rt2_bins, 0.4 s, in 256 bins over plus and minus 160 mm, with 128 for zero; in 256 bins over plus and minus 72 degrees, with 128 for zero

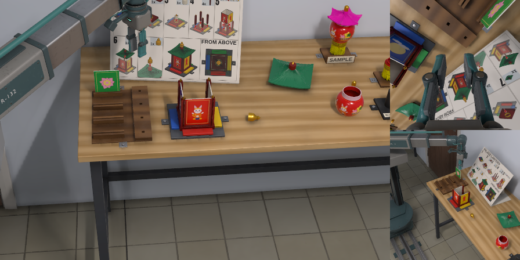R 506 517 204, 1 0 -100, -65 76 -1, 26. Base. Camera 458 -1062 1284, 11 74 -66, 99 -11 3

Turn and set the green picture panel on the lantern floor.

0 77 151 86 128 128 83 186 128 128 128
